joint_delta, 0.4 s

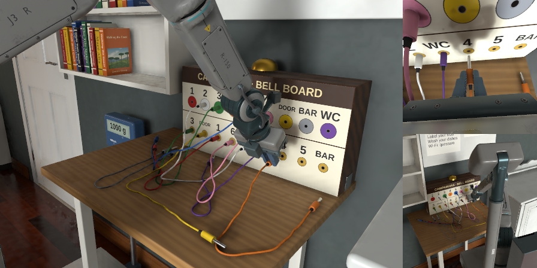R joints 23 53 21 90 -7 3 -19, 760 -60 74, 62 12 -78, 19 -98 0, 12. Torso joints 575. Camera 160 -542 394, 58 75 -32, 79 -61 1

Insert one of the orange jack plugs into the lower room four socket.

R478523489431501562504488
